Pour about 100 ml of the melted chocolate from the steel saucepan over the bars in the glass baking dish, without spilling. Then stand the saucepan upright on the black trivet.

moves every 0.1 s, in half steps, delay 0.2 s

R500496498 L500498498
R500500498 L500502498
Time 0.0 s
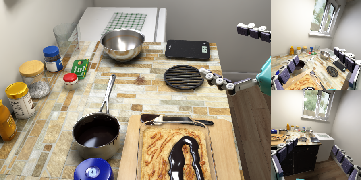C539 R721611487410507542543506590116e752535399 L541581380435507576567457561116e655517364

R500508498e500512502 L500508498e500512500
R500520498e500526502 L501520496e500524500
R500534498e500540500 L501534496e502540500
R500548498e502550502 L501548496e498548500
R501560496e503560509 L500560498e487550494
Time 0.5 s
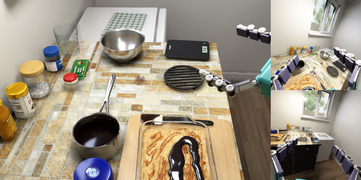C539 R721612487410507542543506590116e752537400 L541583380435507576567458561116e655518364

R501562496e503562509 L498562498e487552494
R500560498e503562507 L498562498e489554494
R500556498e502558502 L500558498e496556497
R500550498e500556500 L501552496e502556500
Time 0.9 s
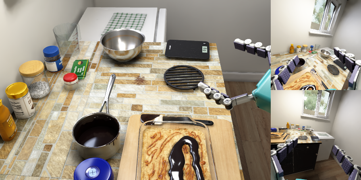C539 R721622487410507542543506590116e753545400 L541592380435507576567458561116e654526364

R500550498e500556500 L501552496e504556501
R500552498e500556500 L501552496e502556500
R498552498e500556500 L500552498e502556500
R498552498e500556502 L500552498e502556500
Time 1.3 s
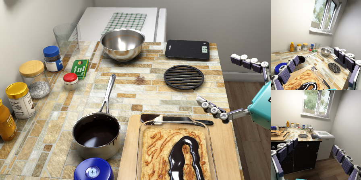C539 R721631487410507542543506590116e753555400 L541601380435507576567458561116e653535363

R498552498e500556500 L500554498e502556500
R501552496e500556500 L500554498e500556500
R501552496e500556500 L500554498e500556500
R500550498e500556500 L500552498e504556501
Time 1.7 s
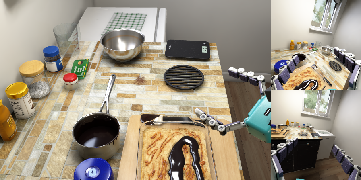C539 R721640487410507542543506590116e753564401 L541610380435507576567458561116e653544363

R500552498e500556500 L501552496e502556500
R500552498e500556502 L501552496e500556500
R500552498e500556502 L501552496e502556500
R500550498e500556500 L500552498e502556500
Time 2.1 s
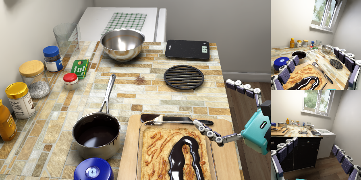C539 R721649487410507542543506590116e753572400 L541619380435507576567458561116e653553363

R500546498e499552496 L500546498e510558503
R500536498e497546493 L500538498e517556507
R500524498e497532493 L500524498e513540506
hold
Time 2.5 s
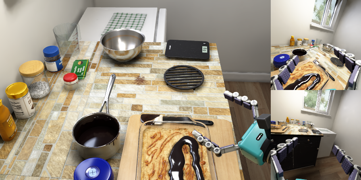C539 R721658487410507542543506590116e753581400 L541628380435507576567458561116e654562364

hold
hold
R500498498 L498500500498500500500
L493502503494500501496
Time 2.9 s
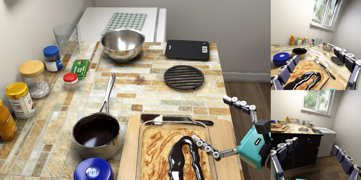C539 R721661487410507542543506590116e752585399 L541631380435507576567458561116e656567365

L480506513479502505500
L464512527460504510493
L447516543439506515500
L436522553424508519496
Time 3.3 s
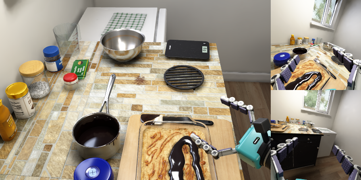C539 R721661487410507542543506590116e752585399 L540632381435509576567460562112e656567364

L435524557416512524500
L437524557413516526496
L441522556413520530500
L445520555415524530496
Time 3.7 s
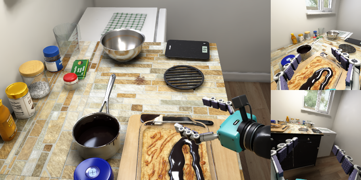C539 R721661487410507542543506590116e752585399 L531635389437531571573491568104e660567362

L450520553416530532500
L452520551418534532496
L456520550420538533500
L458520548421540531496
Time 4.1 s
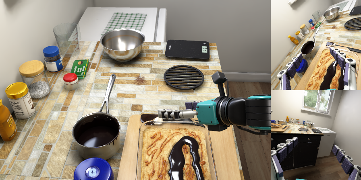C539 R721661487410507542543506590116e752585399 L521640398438553558578534552096e657567357

L461518547423542529500
L463518547423546527496
L465518547425548525500
L467518546425550525496
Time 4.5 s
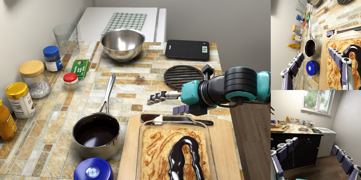C539 R721661487410507542543506590116e752585399 L514643407439566545577562512087e649566356

L467518546426552523500
L469518546426552521496
L469518546427554517500
L471518544427554515496
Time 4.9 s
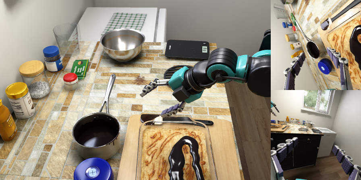C539 R721661487410507542543506590116e752585399 L508647415440574532564568464079e639565359

L471516544425554513500
L473516543426554511496
L475516543424552509500
L475518543424552507496
